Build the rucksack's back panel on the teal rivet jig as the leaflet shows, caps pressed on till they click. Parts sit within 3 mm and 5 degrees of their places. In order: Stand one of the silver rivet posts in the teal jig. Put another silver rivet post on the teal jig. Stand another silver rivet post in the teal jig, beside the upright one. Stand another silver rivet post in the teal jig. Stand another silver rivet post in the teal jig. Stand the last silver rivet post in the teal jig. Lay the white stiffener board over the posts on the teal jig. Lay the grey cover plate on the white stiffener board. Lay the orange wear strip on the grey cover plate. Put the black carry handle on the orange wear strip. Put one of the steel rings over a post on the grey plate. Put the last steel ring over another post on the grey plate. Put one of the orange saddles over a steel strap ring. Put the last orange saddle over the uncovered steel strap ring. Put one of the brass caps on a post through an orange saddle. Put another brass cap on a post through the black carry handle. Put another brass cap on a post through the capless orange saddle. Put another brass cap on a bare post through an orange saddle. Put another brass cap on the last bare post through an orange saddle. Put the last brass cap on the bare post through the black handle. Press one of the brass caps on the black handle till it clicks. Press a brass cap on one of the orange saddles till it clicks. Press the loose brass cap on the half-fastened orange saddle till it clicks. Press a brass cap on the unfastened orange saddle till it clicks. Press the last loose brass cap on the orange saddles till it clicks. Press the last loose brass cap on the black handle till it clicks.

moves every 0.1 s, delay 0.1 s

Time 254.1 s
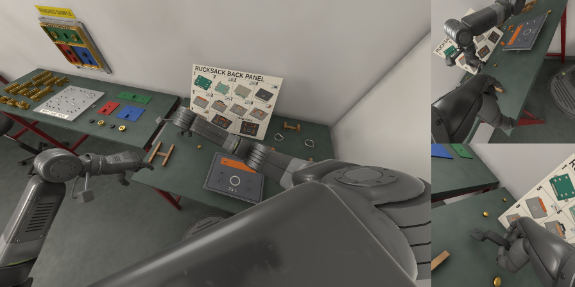C555 R471636361501600500489500599007t518531606i518560609m506545563r490542556l478542551e547608307 L429622297500600500421500438055t515501625i515406626m506456574r490460566l479461559e387602217 E477555

R521492483499470500500
R521493483499470500500
R522493483500470501500
R522493483500470501500
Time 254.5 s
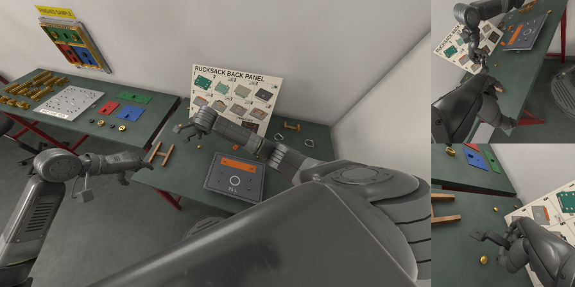C555 R479633354501600500449501586007t518531606i518560609m506545563r490542556l478542551e565606307 L428622297500600500421500438055t515501625i515406626m506456574r490460566l479461559e387602217 E477555

R522493483500470500500
R521494482499470500500
R520494483499470500500
R521494483499469500500
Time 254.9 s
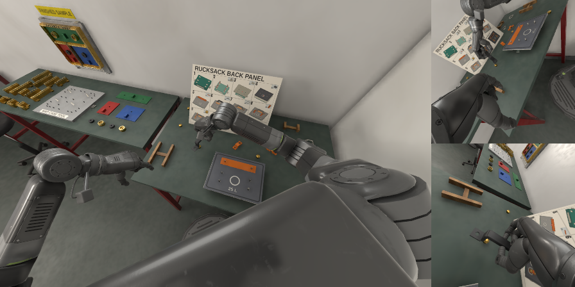C555 R487631347501600500418500557007t518531606i518560609m506545563r490542556l478542551e580600307 L428622297500600500421500438055t515501625i515406626m506456574r490460566l479461559e386602217 E477555

R521494483500470500500
R521494483500470500500
R521495483499470500500
R521495483499469500500
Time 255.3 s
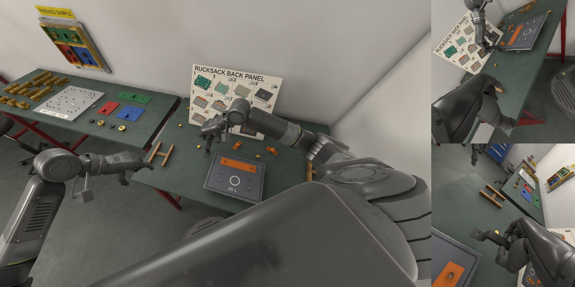C555 R495629340501600501402500519007t518531606i518560609m506545563r490542556l478542551e590592307 L428622297500600500421500438055t515501625i515406626m506456574r490460566l479461559e386602217 E477555

R521496483499469500500
R520496483500469500500
R520495482500470500500
R520495482500470500500
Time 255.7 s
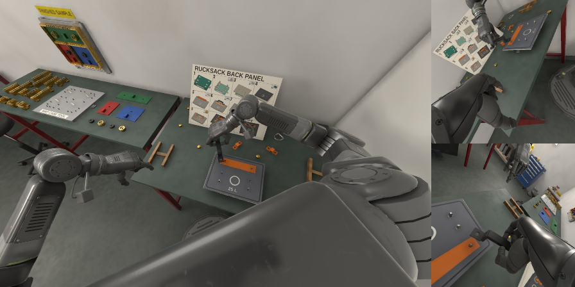C555 R504627333500600501403500476007t518531606i518560609m506545563r490542556l478542551e595587307 L428622297500600500421500438055t515501625i515406626m506456574r490460566l479461559e386602217 E477555

R521496483499470499500t499502498i502490494r500501500
R520497483499470499500
R520497483500470500500
R520498482500469500500
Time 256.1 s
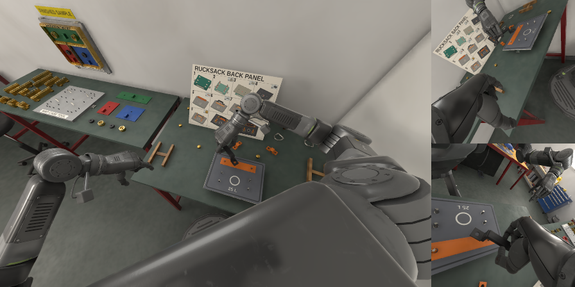C555 R512626326500600501421501439007t518530606i518560608m506545563r490543556l478542551e596585307 L428622297500600500421500438055t515501625i515406626m506456574r490460566l479461559e386602217 E477555

R520498483500469499500
R520500483500471499500
R519502484500473500500
R515506487499479500500
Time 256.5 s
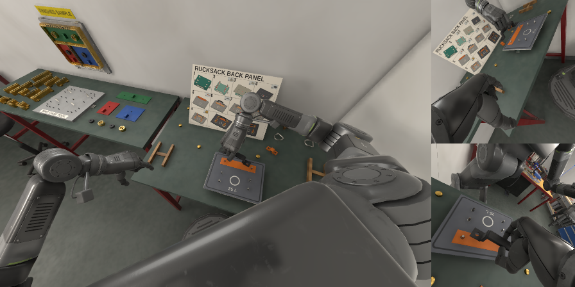C555 R520626319500600501453501412007t517530606i518559608m506545563r490543556l478542551e596584308 L428622297500600500421500438055t515501625i515406626m506456574r490460566l479461559e386602217 E477555

R510508491499485499500
R504506496500492499500
hold
hold
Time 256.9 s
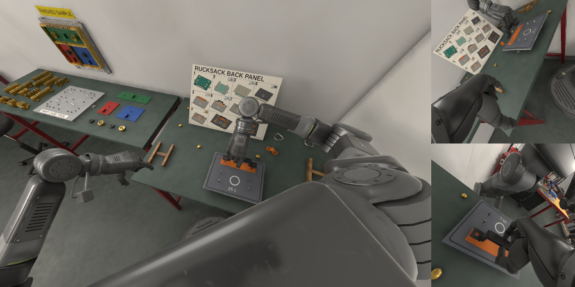C555 R524629316500600501470501405007t517530606i518559608m506545563r490543556l478542551e595585308 L428622297500600500421500438055t515501625i515406626m506456574r490460566l479461559e386602217 E477555

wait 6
R499499499
hold
hold
hold
R499504500498502500500
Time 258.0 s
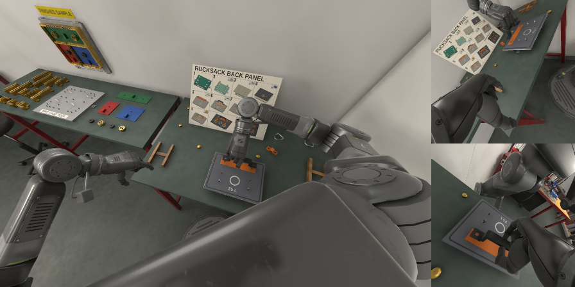C555 R523629316500600501470501405007t517530606i518559608m506545563r490543556l478542551e595585308 L428622297500600500421500438055t515501625i515406626m506456574r490460566l479461559e386602217 E477555

R498508499497503501500
R498511499497502501500
R499510499
R500509500
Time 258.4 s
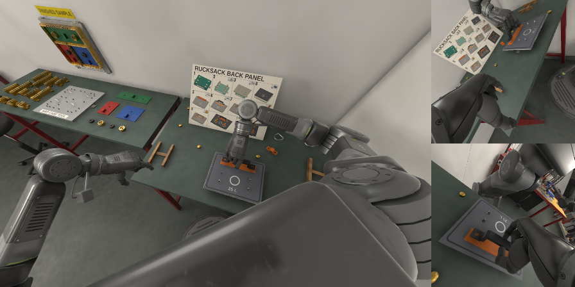C555 R523633316499600497467497405007t517530606i518559608m506545563r490543556l478542551e595586307 L428622297500600500421500438055t515501625i515406626m506456574r490460566l479461559e386602217 E477555

R500507500
R500505499
R500503499
hold
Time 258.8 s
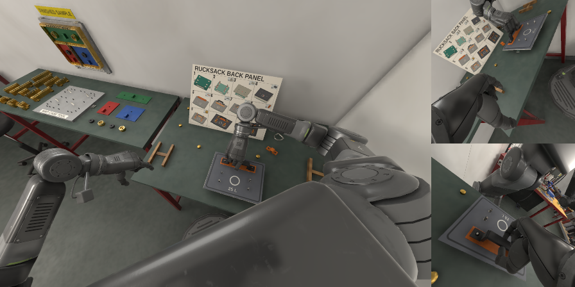C555 R523635316499600497467497405007t517530606i518559608m506545563r490543556l478542551e595587307 L428622297500600500421500438055t515501625i515406626m506456574r490460566l479461559e386602217 E477555

R500500500
hold
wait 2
Rt500501500i501495498
Rt501500500i500499500
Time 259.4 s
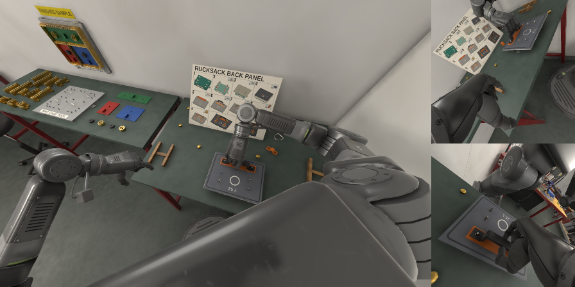C555 R523636316499600497467497405007t517530606i518560608m506545563r490543556l478542551e595587307 L428622297500600500421500438055t515501625i515406626m506456574r490460566l479461559e386602217 E477555

Rt500499500i500501500
Rt500498499i500501499
Rt499497500i500502499
Rt500497500i500502499
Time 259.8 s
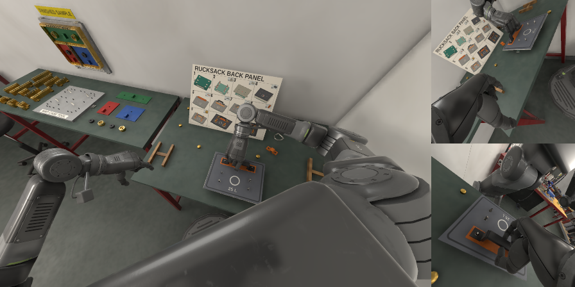C555 R523636316499600497467497405011t517528606i518562608m506545563r490543556l478542551e595587307 L428622297500600500421500438055t515501625i515406626m506456574r490460566l479461559e386602217 E477555

Rt499494500i499509499m500499504r500498503l500498503
Rt500496500i499507500m500499506r500497504l500499503
Rt500499500m500500506r500498506l501498506
Ri500501500m500500506l500500503
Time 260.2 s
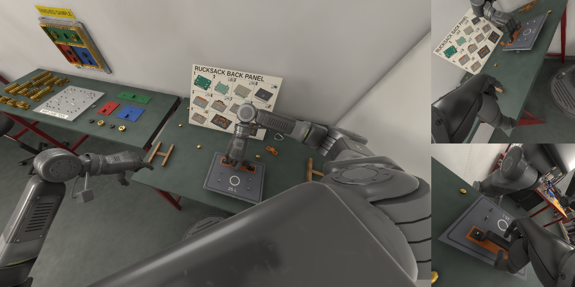C555 R523636316499600497467497405019t517523606i517569608m506544568r490540560l478540554e595587307 L428622297500600500421500438055t515501625i515406626m506456574r490460566l479461559e386602217 E477555

R500497500m500500505l500500503
R500492499t500501500m500499504r500500502l500500502
R495486501500503500500r500500502
R488481504500507500500m500500501r500500502
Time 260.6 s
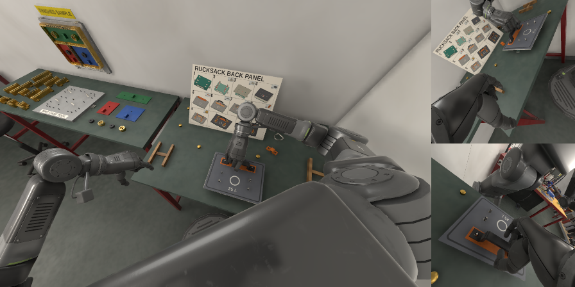C555 R522633316499600498466497406017t517524606i517570608m506543574r490540564l478540558e595587307 L428622297500600500421500438055t515501625i515406626m506456574r490460566l479461559e386602217 E477555

R476479508500514500500r500500502l501500501
R463481513501521499500r500500502
R455484516501526499500e478504513
R451486517501528500500l500499501e476504512
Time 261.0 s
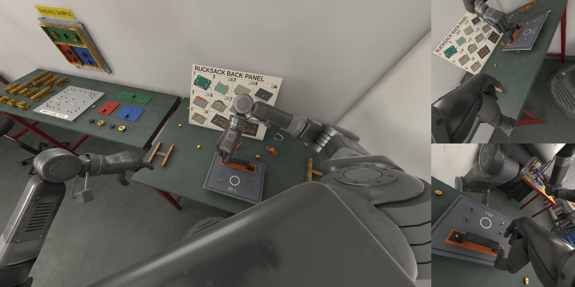C555 R512626320500600498447498415017t517524606i517570608m506544574r490540566l479540559e590587310 L428622297499600500421500438055t515501625i515406626m506456574r490460566l479461559e386602217 E477555

R452488517501529500500
R452489517501529500500
R452491517501528500500
R452492518501528500500
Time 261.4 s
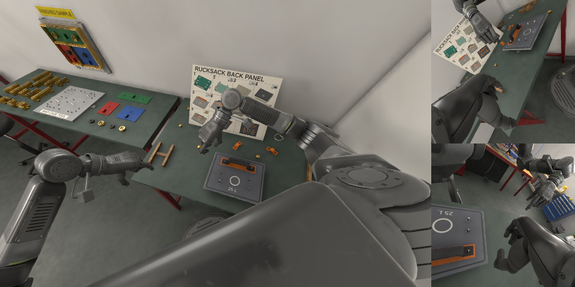C555 R490622328500600499416499446017t517525606i517570608m506544574r490540566l479539560e577590316 L428623297500600500421500438055t515501625i515406626m506456574r490460566l479461559e386603217 E477555

R453495517501528500500
R455497516501527500500
R463502513501523500500
R475507509501516500500
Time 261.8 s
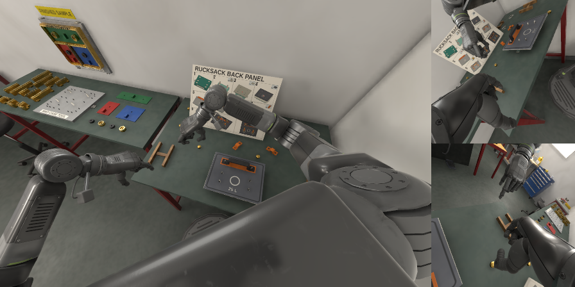C555 R472621335500600499402500479017t517525606i517570608m506544574r490540566l479539560e565592319 L428623297500600500421500438055t515501625i515406626m506456574r490460566l479461559e387603217 E477555

R487509504501509500500
R496505501
hold
hold
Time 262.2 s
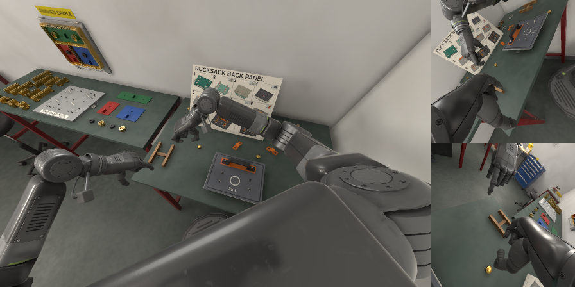C555 R469623336500600500401500487017t517525606i517570608m506544574r490540566l479539560e563594318 L428623297500600500421500438055t515501625i515406626m506456574r490460566l479461559e387603217 E477555

hold
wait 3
R502499499
hold
hold
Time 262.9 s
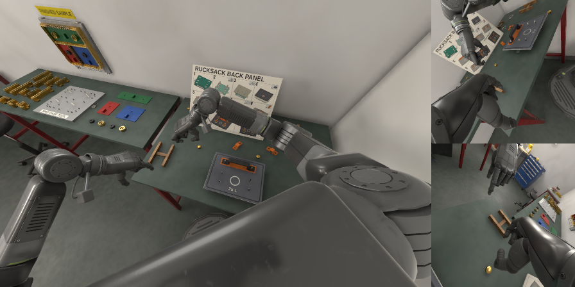C555 R469623336500600500401500487017t517525606i517570608m506544574r490540566l479539560e563594318 L428623297500600500421500438055t515501625i515406626m506456574r490460566l479461559e387603217 E477555

hold
B500500497
B501501488
B501502476
R500499500 B501503463
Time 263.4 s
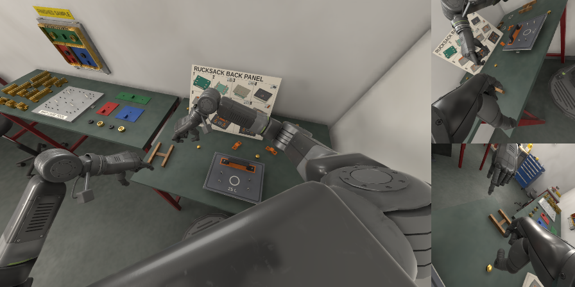C555 R469623336500600500401500487017t517525606i517570608m506544574r490540566l479539560e563594318 L428623298500600500421500438055t515501625i515406626m506456574r490460566l479461559e386603217 E477555

B502504452
B502505441
B503506434
B503506427
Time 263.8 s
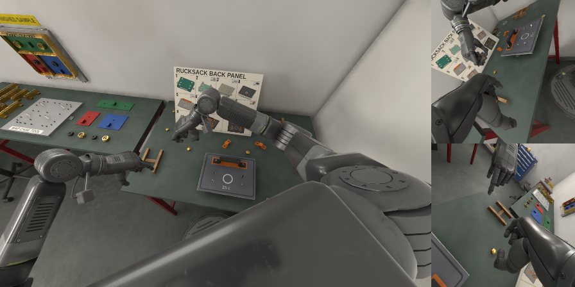C555 R469623336501600500401500487017t517525606i517570608m506544574r490540566l479539560e565594317 L428623297500600500421500438055t515501625i515406626m506456574r490460566l479461559e386603220 E477555

B503507423
B503507423
B503507423
B503506426
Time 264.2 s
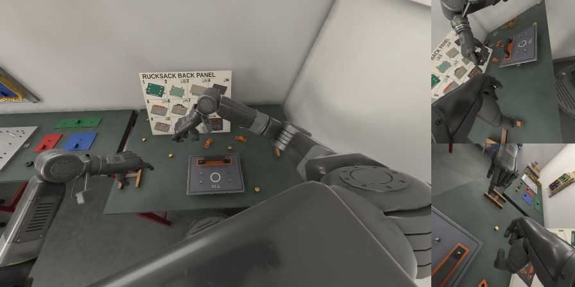C555 R469623336500600500401500487017t517525606i517570608m506544574r490540566l479539560e565594316 L428623297500600500421500438055t515501625i515406626m506456574r490460566l479461559e386603220 E477555

B503506430
B503505438
B502504447
B502503457
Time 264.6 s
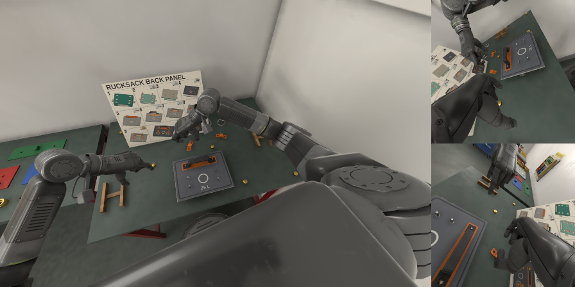C555 R469623336500600500401500487017t517525606i517570608m506544574r490540566l479539560e565594317 L428623297500600500421500438055t515501625i515406626m506456574r490460566l479461559e386602219 E477555

B501503470
B501502483
hold
hold
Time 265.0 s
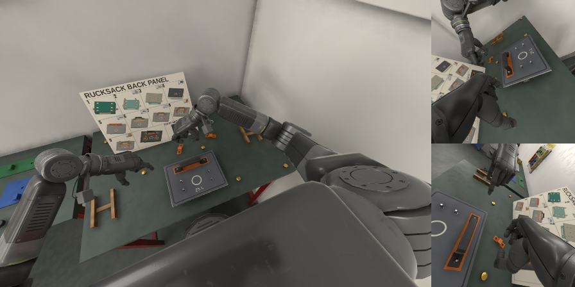C555 R469623336500600500401500487017t517525606i517570608m506544574r490540566l479539560e563594318 L428623297500600500421500438055t515501625i515406626m506456574r490460566l479461559e387602217 E477555

hold
hold
R508498505499501501500t500498500i500502500
R516498512497504502500t499493500i499507500
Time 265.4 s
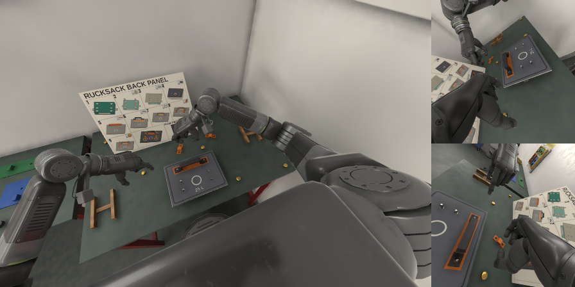C555 R469623336500600500401500487017t517525606i517570608m506544574r490540566l479539560e564594318 L428623297500600500421500438055t515501625i515406626m506456574r490460566l479461559e387603217 E477555

R525501526492509505500t498490502i498510502
R529506536488513508500
R532511544487516509500
R533512546488517508500
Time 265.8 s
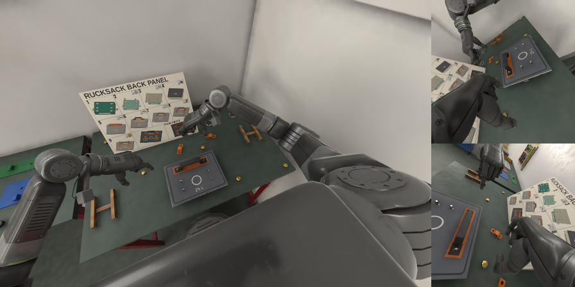C555 R478624347492599488400492501032t515515608i515579610m506544574r490540566l479539560e572594316 L428623297500600500421500438055t515501625i515406626m506456574r490460566l479461559e387603217 E477555

R534509545492516504500
R533506544497514500500
R530504546501512495500
R523503546505509491500
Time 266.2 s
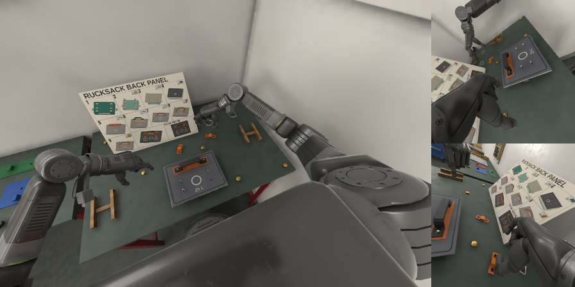C555 R491628366484597482403488523032t515514608i515580610m506544574r490540566l479539560e574592316 L428623297500600500421500438055t515501625i515406626m506456574r490460566l479461559e386603217 E477555

R508504548509506489500
R493510547512504489500
R483521537511502491500
R482531525508501493500
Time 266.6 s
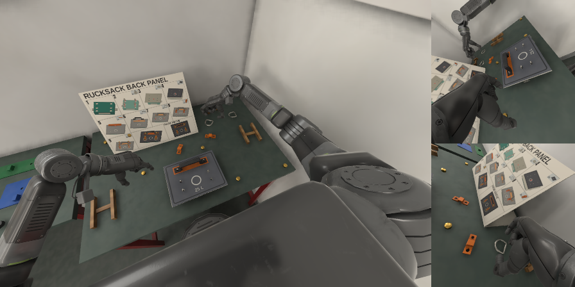C555 R494632385496600494405498530032t515514608i515580610m506544574r490540566l479539560e563588322 L428623297499600500421500438055t515501625i515406626m506456574r490460566l479461559e386602217 E477555

R487531513505500496500
R494523506
R498512501502500500500
R499504499
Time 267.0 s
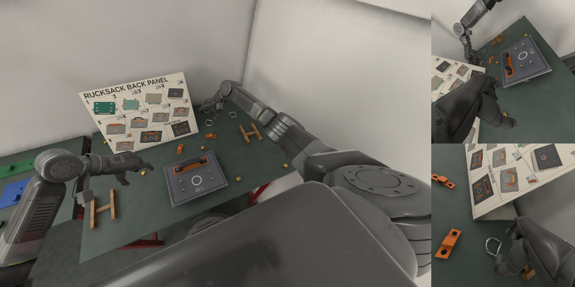C555 R490643391501600499405502531032t515514608i515580610m506544574r490540566l479539560e555589322 L428623297500600500421500438055t515501625i515406626m506456574r490460566l479461559e387602216 E477555

hold
hold
hold
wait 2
R501505496500501500500
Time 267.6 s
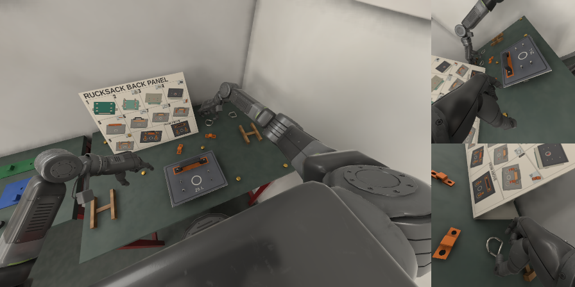C555 R490644391501600500405501531032t515514608i515580610m506544574r490540566l479539560e555589322 L428623297500600500421500438055t515501625i515406626m506456574r490460566l479461559e387602216 E477555

R502511494500502500500
R502515494
R501512498
R500510499
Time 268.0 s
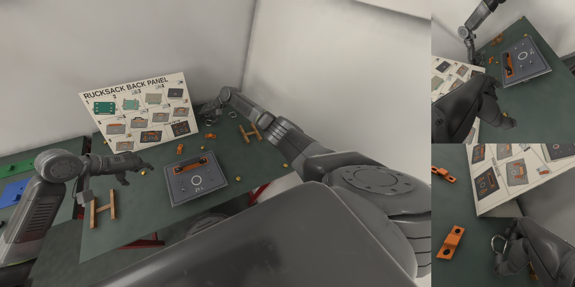C555 R490649390501600500405501532032t515514608i515580610m506544574r490540566l479539560e556591321 L428623297500600500421500438055t515501625i515406626m506456574r490460566l479461559e386602217 E477555

R500505500
R500502499
hold
hold
hold
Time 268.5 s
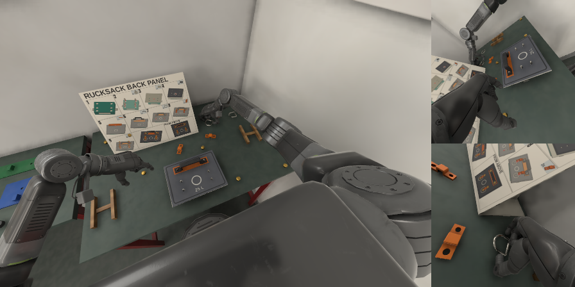C555 R490650390501600500405501532032t515514608i516579609m506544574r490540566l479539560e555592321 L428623297500600500421500438055t515501625i515406626m506456574r490460566l479461559e387603217 E477555

hold
Rt501505498i501495499
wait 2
Rt500501499i500499499
Rt500503499i500497499m500500499r500500499l500500499
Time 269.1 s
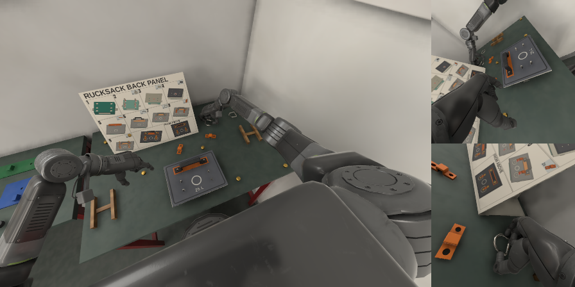C555 R490651390501600500405501532025t516519606i516575607m506544574r490540566l479539559e555592321 L428623297500600500421500438055t515501625i515406626m506456574r490460566l479461559e387602217 E477555

Rt500504499i500496499m500500497r500500497l501500497
hold
Rm500500497r500500497l501501497
Rm500500497r500500497l500500497
Rm500500497r500500497
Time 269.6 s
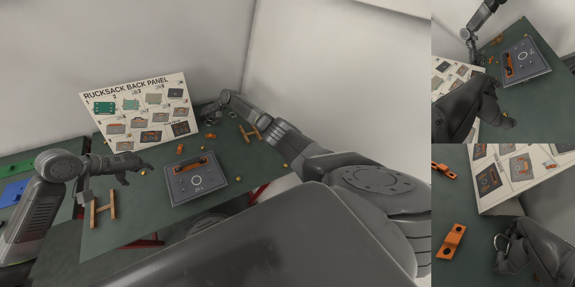C555 R490651390501600500405501532025t516519606i516575607m506544570r490540562l479540556e555592321 L428623297500600500421500438055t515501625i515406626m506456574r490460566l479461559e387603217 E477555

Rm500500497r500500497l500500498
hold
R500495499m500500497r500501498l500501498
R501490500
R507482502495500501500
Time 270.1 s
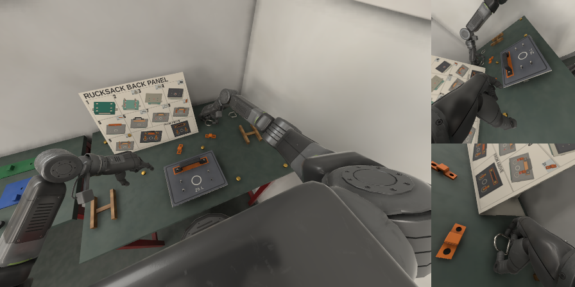C555 R490650390501600499405501532025t516520606i516575607m506544566r490541559l479540553e556592321 L428623297500600500421500438055t515501625i515406626m506456574r490460566l479461559e387602216 E477555

R514475502489500502500m500501499r499501499l500501499
R518466493484498503500
R517461480481495504500
R510465466484492504500e519493501
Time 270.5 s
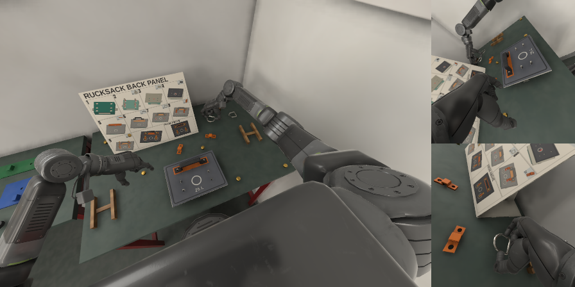C556 R495639388498599484405503530025t516520606i516575608m506545564r490542558l478541552e558586324 L428623297500600500421500438055t515501625i515406626m506456574r490460566l479461559e387602216 E477555

R501473455490490503500
R493482446496489502500
R488487444501489502500
R484491443504488503500
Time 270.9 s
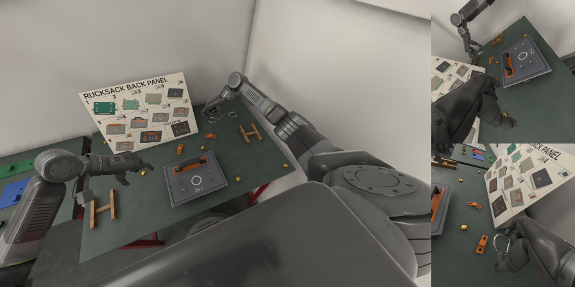C555 R495629370498596473401502517025t516520606i516575608m506545564r490542558l478541552e568589320 L428623297500600500421500438055t515501625i515406626m506456574r490460566l479461559e386603216 E477555

R482493445505488503500
R480495445506489503500
R480496445507489503500
R480496445507489504500
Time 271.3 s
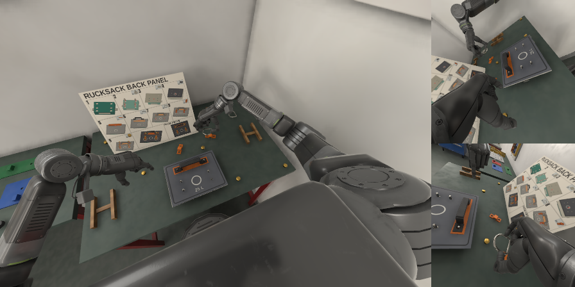C555 R487627348498598480400498501025t516520606i516575608m506545564r490542558l478541552e574594314 L428623297500600500421500438055t515501625i515406626m506456574r490460566l479461559e386603217 E477555

R479496446507488504500
R479497446507488503500
R478496446508488503500
R478496447507489502500
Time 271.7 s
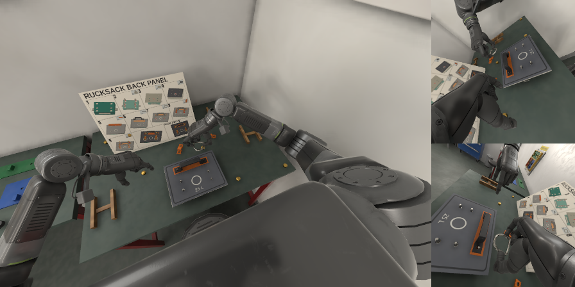C555 R479626327496599490401495485025t516520606i516575608m506545564r490542558l478541552e574599311 L428623297500600500421500438055t515501625i515406626m506456574r490460566l479461559e386603217 E477555

R477495447506488501500
R478498448505488499500
R480502448504489497500
R485512452503492496500
